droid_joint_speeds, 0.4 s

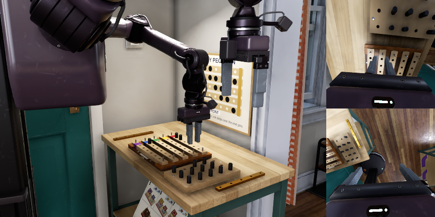R joints -41 134 58 123 -77 30 161, 399 -193 1131, 0 0 -100, 0 -100 0, 110. L joints 90 43 -112 100 -68 -4 -109, 460 199 893, 0 0 -100, -97 -25 0, 23. Torso joints 791. Base. Camera 69 -727 1252, 28 93 -24, 96 -29 -1

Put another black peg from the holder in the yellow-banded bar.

[0.01, 0.00, 0.01, 0.00, -0.01, 0.01, 0.00, 0.00, -0.07, -0.54, 0.04, -0.17, 0.00, 0.00, 0.38, 0.79, -0.004, 0.000, 0.000, 0.000]
